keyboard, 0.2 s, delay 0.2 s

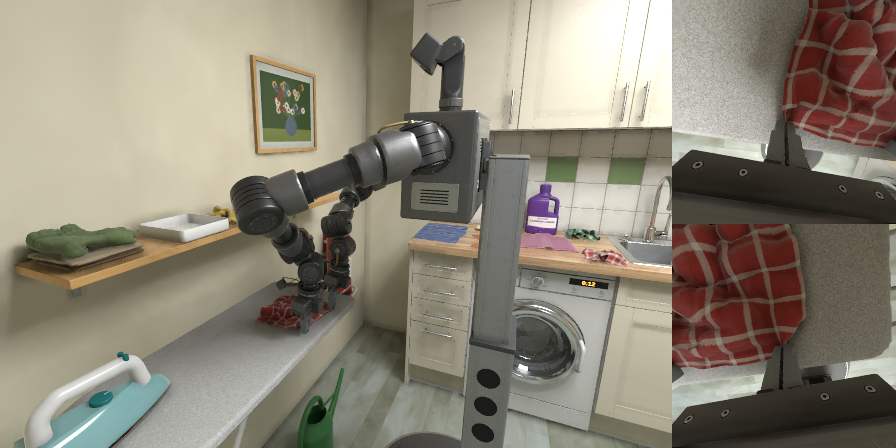R -19 548 1123, -19 98 1, 43 7 90, 2. L -97 548 963, -12 98 14, 46 -7 89, 2. Base. Camera 1451, 0 23 97, 100 1 0

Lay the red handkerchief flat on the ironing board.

R> z15 L> x2
